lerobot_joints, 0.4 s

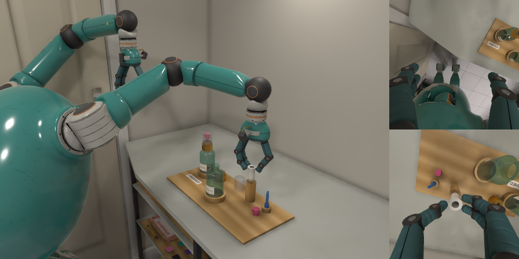R joints 135 25 109 98 72 83 -2, 410 -534 131, -1 1 -100, 0 100 1, 26, tips 0 -21 145, 12 22 147, -12 22 147. L joints 153 37 -78 89 -51 96 -2, 366 -65 320, 0 0 -100, 0 -100 0, 126, tips 0 75 145, 12 -74 147, -12 -74 147. Torso joints 384. Camera -326 -880 533, 75 57 -33, 61 -80 -1
{"right_j1.pos": 134.7, "right_j2.pos": 25.3, "right_j3.pos": 108.7, "right_j4.pos": 98.1, "right_j5.pos": 71.6, "right_j6.pos": 83.0, "right_j7.pos": -1.7, "right_grip.pos": 20, "right_thumb_x.pos": 0.0, "right_thumb_y.pos": -21.2, "right_thumb_z.pos": 145.3, "right_index_x.pos": 11.5, "right_index_y.pos": 21.7, "right_index_z.pos": 146.6, "right_middle_x.pos": -11.5, "right_middle_y.pos": 21.7, "right_middle_z.pos": 146.6, "left_j1.pos": 153.3, "left_j2.pos": 37.3, "left_j3.pos": -78.5, "left_j4.pos": 89.3, "left_j5.pos": -51.3, "left_j6.pos": 96.3, "left_j7.pos": -1.7, "left_grip.pos": 100, "left_thumb_x.pos": 0.0, "left_thumb_y.pos": 75.2, "left_thumb_z.pos": 145.4, "left_index_x.pos": 11.5, "left_index_y.pos": -74.1, "left_index_z.pos": 146.5, "left_middle_x.pos": -11.5, "left_middle_y.pos": -74.1, "left_middle_z.pos": 146.5, "t1.pos": 384.3}

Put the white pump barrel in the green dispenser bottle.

{"right_j1.pos": 134.7, "right_j2.pos": 25.2, "right_j3.pos": 108.7, "right_j4.pos": 98.2, "right_j5.pos": 71.6, "right_j6.pos": 82.9, "right_j7.pos": -1.7, "right_grip.pos": 13, "right_thumb_x.pos": 0.0, "right_thumb_y.pos": -16.1, "right_thumb_z.pos": 144.7, "right_index_x.pos": 11.5, "right_index_y.pos": 16.7, "right_index_z.pos": 146.4, "right_middle_x.pos": -11.5, "right_middle_y.pos": 16.7, "right_middle_z.pos": 146.4, "left_j1.pos": 153.3, "left_j2.pos": 37.3, "left_j3.pos": -78.5, "left_j4.pos": 89.3, "left_j5.pos": -51.3, "left_j6.pos": 96.3, "left_j7.pos": -1.7, "left_grip.pos": 100, "left_thumb_x.pos": 0.0, "left_thumb_y.pos": 75.2, "left_thumb_z.pos": 145.4, "left_index_x.pos": 11.5, "left_index_y.pos": -74.1, "left_index_z.pos": 146.5, "left_middle_x.pos": -11.5, "left_middle_y.pos": -74.1, "left_middle_z.pos": 146.5, "t1.pos": 384.4}
